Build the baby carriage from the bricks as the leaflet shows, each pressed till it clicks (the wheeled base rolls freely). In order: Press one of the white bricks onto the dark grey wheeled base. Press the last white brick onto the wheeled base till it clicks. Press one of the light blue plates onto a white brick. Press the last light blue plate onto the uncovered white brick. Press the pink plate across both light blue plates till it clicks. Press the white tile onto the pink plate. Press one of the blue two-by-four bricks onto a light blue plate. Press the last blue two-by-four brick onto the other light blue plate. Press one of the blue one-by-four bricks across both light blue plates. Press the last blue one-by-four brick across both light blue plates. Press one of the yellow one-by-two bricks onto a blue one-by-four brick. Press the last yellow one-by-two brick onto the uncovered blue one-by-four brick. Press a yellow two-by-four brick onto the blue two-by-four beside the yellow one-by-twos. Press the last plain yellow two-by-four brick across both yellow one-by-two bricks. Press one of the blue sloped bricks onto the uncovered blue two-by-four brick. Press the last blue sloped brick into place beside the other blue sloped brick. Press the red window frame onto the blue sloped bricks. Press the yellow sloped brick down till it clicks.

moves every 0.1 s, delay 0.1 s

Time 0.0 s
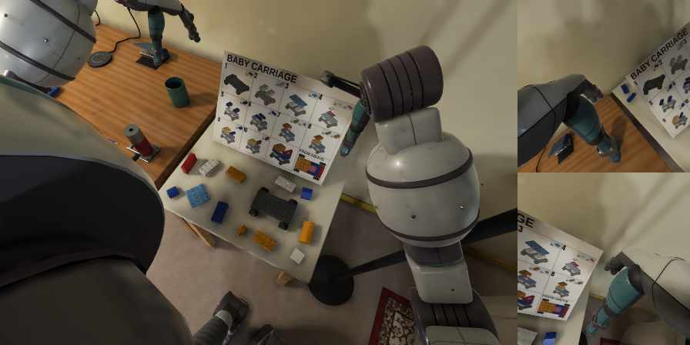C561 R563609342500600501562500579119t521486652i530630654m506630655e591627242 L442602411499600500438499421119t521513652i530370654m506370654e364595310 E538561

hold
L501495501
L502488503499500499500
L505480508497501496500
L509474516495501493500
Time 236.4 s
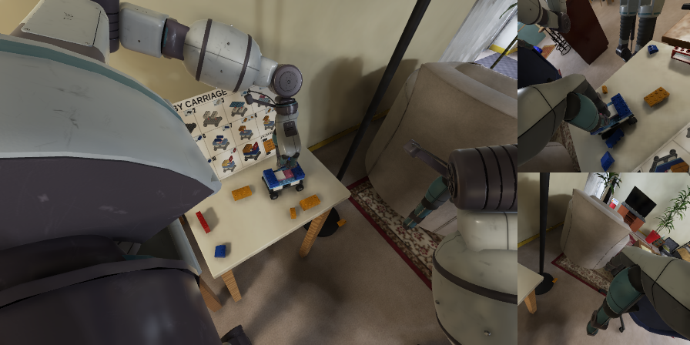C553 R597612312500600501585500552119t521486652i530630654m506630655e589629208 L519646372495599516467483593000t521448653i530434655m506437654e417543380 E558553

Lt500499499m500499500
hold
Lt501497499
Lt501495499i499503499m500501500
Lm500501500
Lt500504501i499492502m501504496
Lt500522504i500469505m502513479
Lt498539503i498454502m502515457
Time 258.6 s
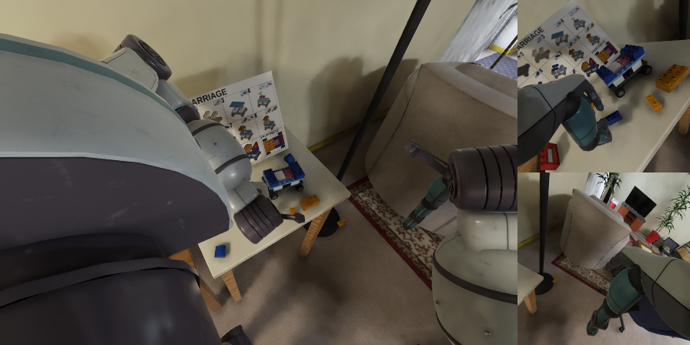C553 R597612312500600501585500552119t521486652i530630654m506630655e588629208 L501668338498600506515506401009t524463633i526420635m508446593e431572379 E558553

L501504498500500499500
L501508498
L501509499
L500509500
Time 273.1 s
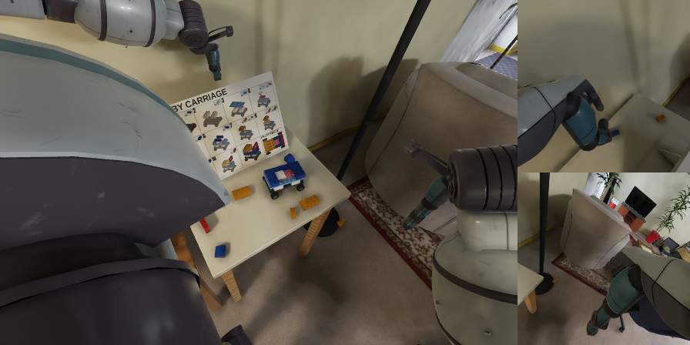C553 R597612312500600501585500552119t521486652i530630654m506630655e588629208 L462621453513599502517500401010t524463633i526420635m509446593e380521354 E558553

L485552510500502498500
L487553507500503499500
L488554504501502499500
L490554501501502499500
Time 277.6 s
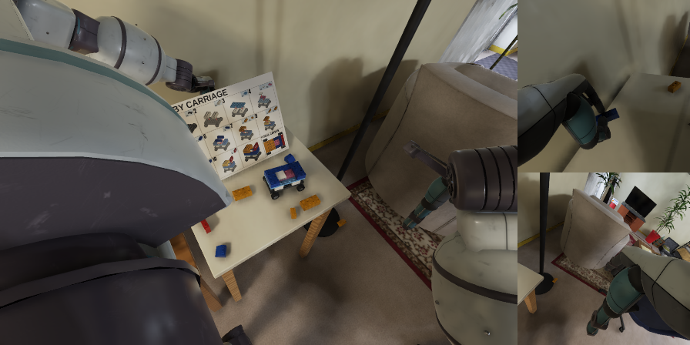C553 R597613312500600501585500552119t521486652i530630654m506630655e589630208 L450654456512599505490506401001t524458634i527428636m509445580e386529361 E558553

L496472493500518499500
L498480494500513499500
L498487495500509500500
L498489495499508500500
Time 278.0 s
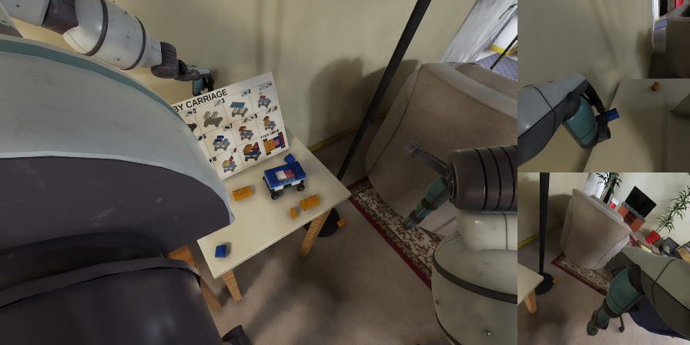C553 R597613312500600501585500552119t521486652i530630654m506630655e589630208 L449643453514599502468506405001t524458634i527428636m509445579e385516358 E558553

L497489496499508499500
L497487495500508499500
L497486493500509500500
L497484492500511500500
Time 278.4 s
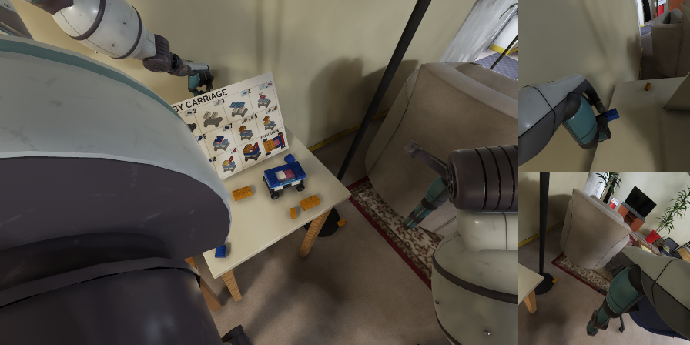C553 R597613312500600500585500552119t521486652i530630654m506630655e588629208 L448638451514599501458507410001t524458634i527428636m509445579e390506359 E558553

L496483491499512500500
L495480489499514500500e518473500
L494476485499517500500e515473497
L492473482499519499500e514473495
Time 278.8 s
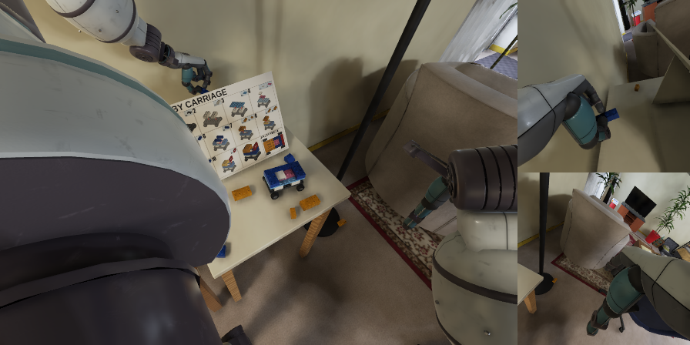C553 R597613312500600500585500552119t521486652i530630654m506630655e588629208 L446630447513599498441506419001t524458634i527428636m509445579e397493360 E558553

L491471482500520499500
L491474481500520500500
L491475480499520500500
L490476479499520500500
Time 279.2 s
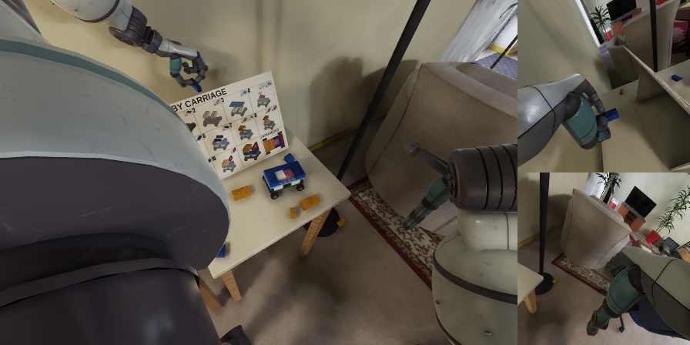C553 R597612312500600501585500552119t521486652i530630654m506630655e588629208 L443618439512599495421507439001t524458634i527428636m509445579e402483357 E558553

L490477479499520500500
L491477478499520500500
L491477478499520500500
L491478477499520500500
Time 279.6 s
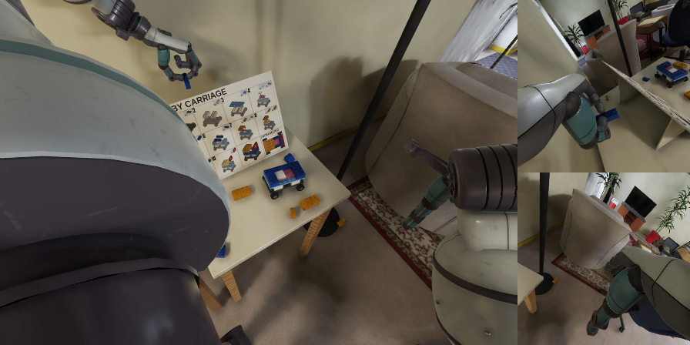C553 R597612312500600501585500552119t521486652i530630654m506630655e588629208 L439608430510599491407506464001t524458634i527428636m509445579e404476354 E558553

L490478476499520500500
L491479475499520500500
L491480475499520500500
L492481475499520500500
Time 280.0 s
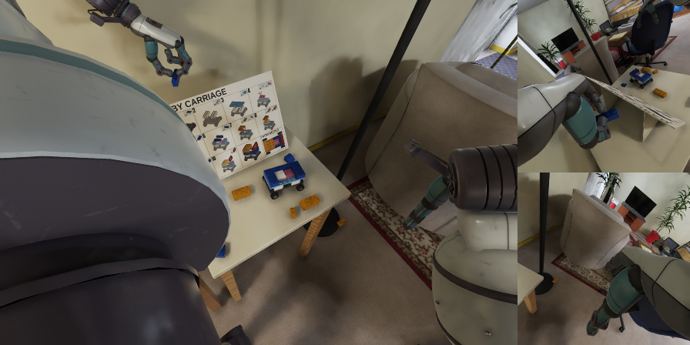C553 R597612312500600501585500552119t521486652i530630654m506630655e588629208 L436599419507599489400506492001t524458634i527428636m509445579e405470350 E558553

L492481474499520500500
L493481473499520500500
L494482472499520500500
L494482472499520500500
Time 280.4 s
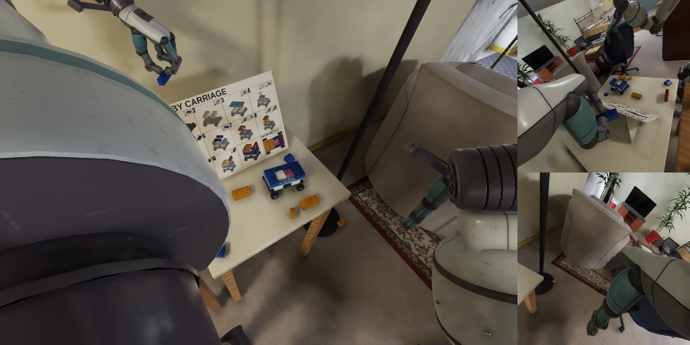C553 R597612312500600501585500552119t521486652i530630654m506630655e588629208 L433591408503599487402506521001t524458634i527428636m509445579e407464346 E558553

L495483472499521500500
L496484472500521501500
L497485471500520501500
L499485470499520500500
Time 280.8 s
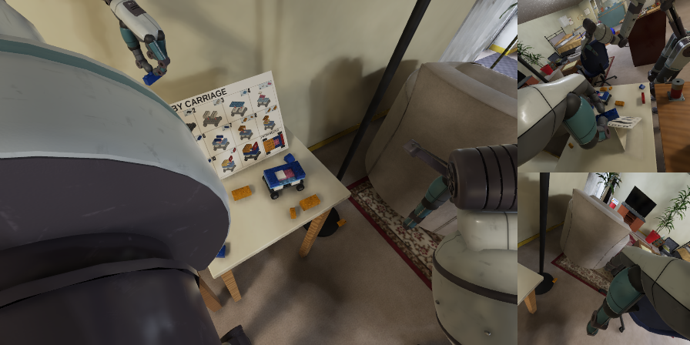C553 R597612312500600501585500552119t521486652i530630654m506630655e588629208 L431584396499599487413505549001t524458634i527428636m509445579e408458341 E558553

L501485470499520500500
L503486470499520500500
L504487469499520500500
L507489469500520500500e495489482
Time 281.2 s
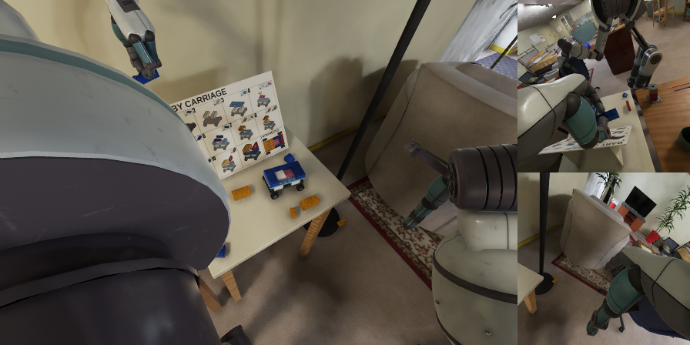C553 R597612312500600501585500552119t521486652i530630654m506630655e588629208 L432578383495599487430506571001t524458634i527428636m509445579e411451335 E558553

L510490470500520500500e480497480
L515491469500519500500e470505480
L521493468499519500500e468510483
L531496469499514500500e466518489
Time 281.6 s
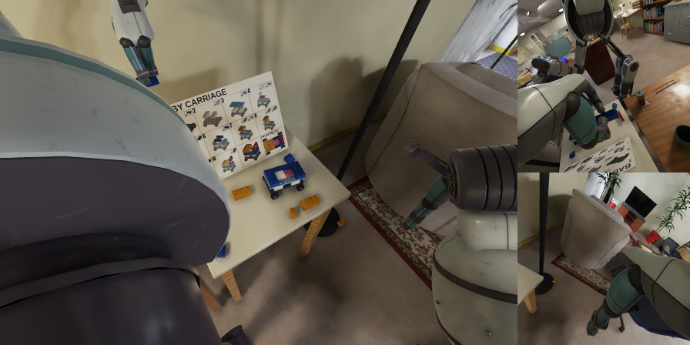C553 R597612312500600501585500552119t521486652i530630654m506630655e588629208 L437574371491599489453505588001t524458634i527428636m509445579e405449327 E558553

L541499470499508500500e471521497
L548504475e488515508
L551508481e504509518
L553512488e513509527
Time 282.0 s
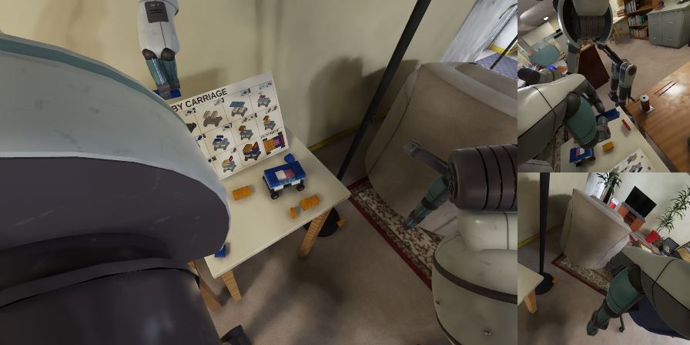C553 R597612312500600501585500552119t521486652i530630654m506630655e589629208 L454574359489599490463505593001t524458634i527428636m509445579e395455326 E558553

L553516492e516513533
L553520496500499499500e518516537
L552522498
L550524501
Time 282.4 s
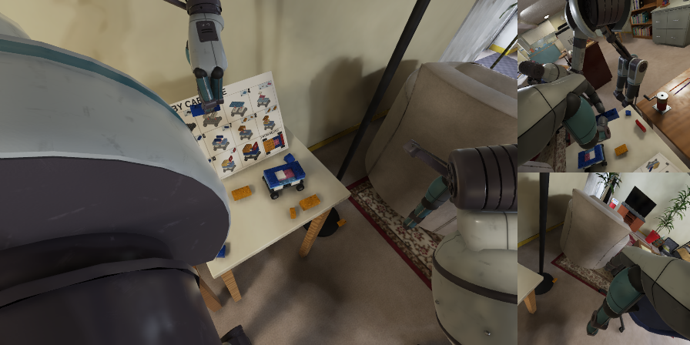C553 R597612312500600501585500552119t521486652i530630654m506630655e588629208 L476581356489599490463505593001t524458634i527428636m509445579e402460339 E558553

L549527502
L548530504
L547533505
L543534506
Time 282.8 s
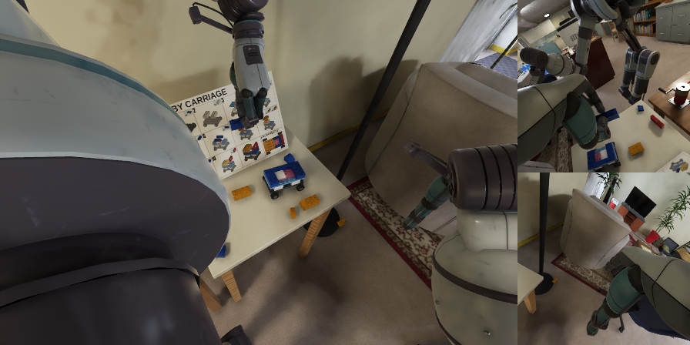C553 R597612312500600501585500552119t521486652i530630654m506630655e588629208 L496592356489599490463505593001t524458634i527428636m509445579e413470356 E558553

L539535505
L534535505
L529536505
L526536505
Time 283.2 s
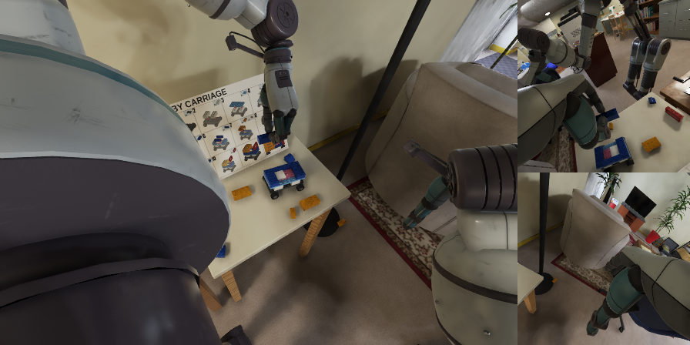C553 R597612312500600500585500552119t521486652i530630654m506630655e588629208 L511607358489599489463506593001t524458634i527428636m509445579e425485371 E558553

L524538505
L522540504t502493497i502508496m500499499
L519543504
L516546504e535520514
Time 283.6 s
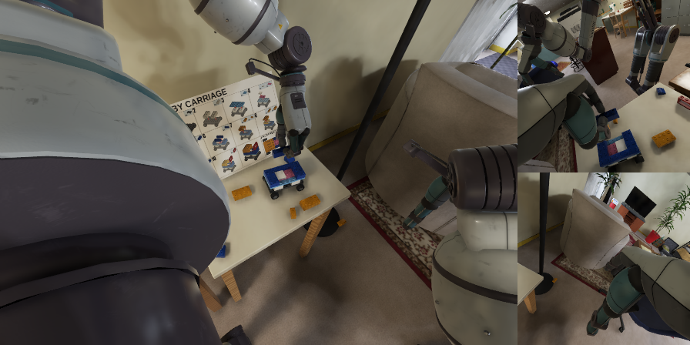C553 R597612312500600500585500552119t521486652i530630654m506630655e588629208 L521622359489599489463506593002t524458634i527428636m509444579e436496379 E558553

L513548504e537519512
L510548503e531525511
L505546502
L502536502
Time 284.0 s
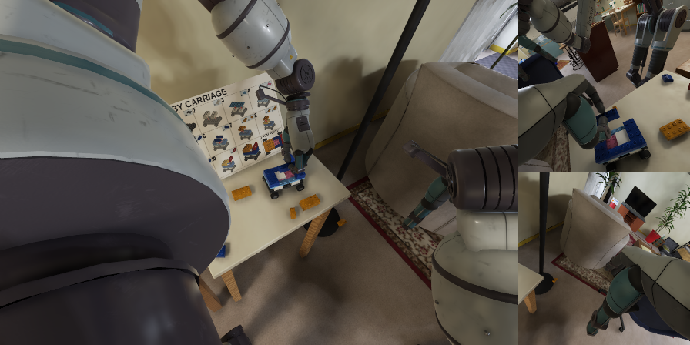C553 R597613312500600500585500552119t521486652i530630654m506630655e588629208 L526641360489599489463506593002t524458634i528428636m509444578e451505385 E558553

L500524501
L499512500
hold
L500500500
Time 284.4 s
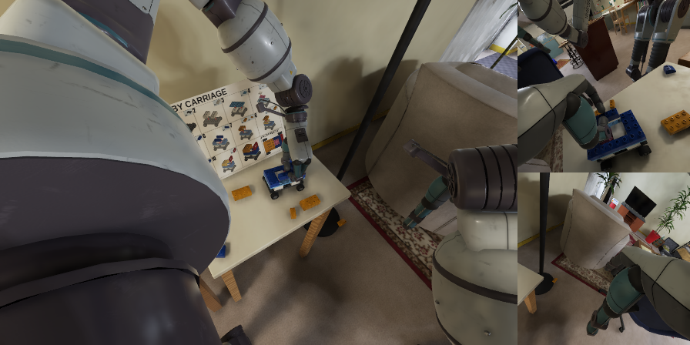C553 R597612312500600501585500552119t521486652i530630654m506630655e588629208 L526650360490599489463506593002t524458634i528428636m509444578e456512386 E558553

hold
L500501500500500501500
L501501501499500505500
L502502501498499508500
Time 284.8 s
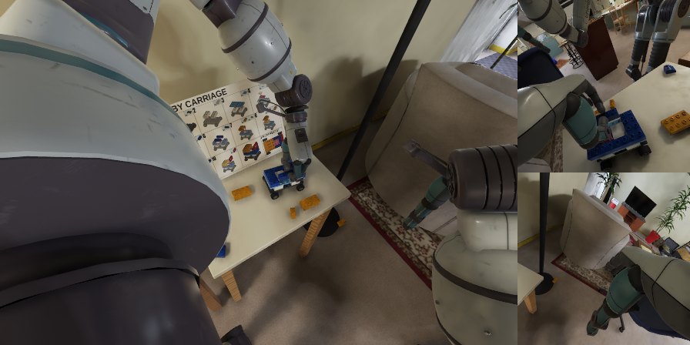C553 R597612312500600501585500552119t521486652i530630654m506630655e589629208 L526650360489599489462506593002t524458634i528428636m509444578e456512386 E558553

L503502501498499509500
L502503500498500507500
L501505500499500504500
L499507500
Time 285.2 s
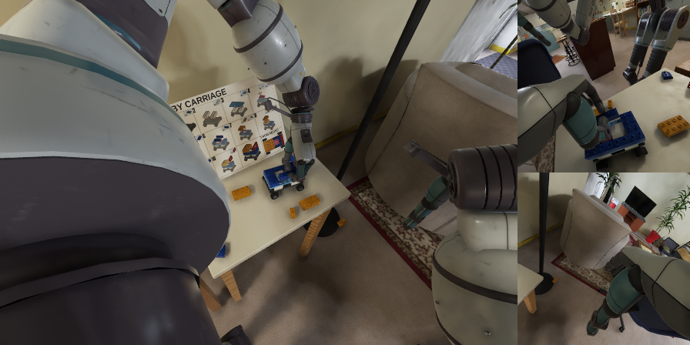C553 R597612312500600501585500552119t521486652i530630654m506630655e588629208 L527651360478597486461504592002t524458634i528428636m509444578e465511387 E558553

L499506501
L500504501
L502501500
L502500500
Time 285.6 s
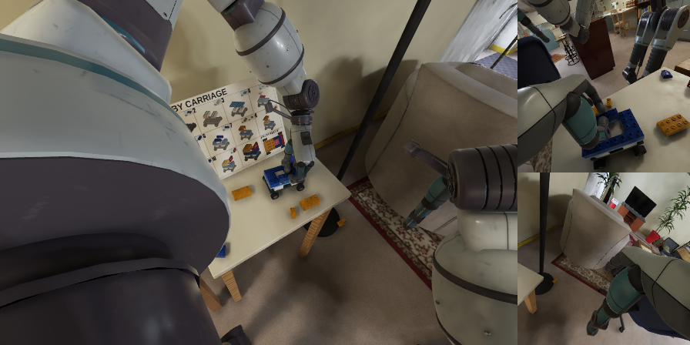C553 R597612312500600501585500552119t521486652i530630654m506630655e589629208 L527653361477596486461504592002t524458634i528428636m509444578e468513387 E558553

L502500501
hold
L501501500
L501502500
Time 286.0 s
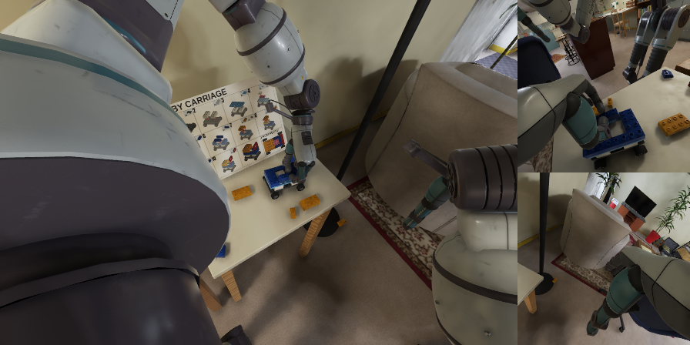C553 R597612312500600501585500552119t521486652i530630654m506630655e588629208 L527653361478596486461504592002t524458634i528428636m509444578e468513387 E558553

L500504500
L500504500500500499500
L499504500501500496500
L499503499502500494500
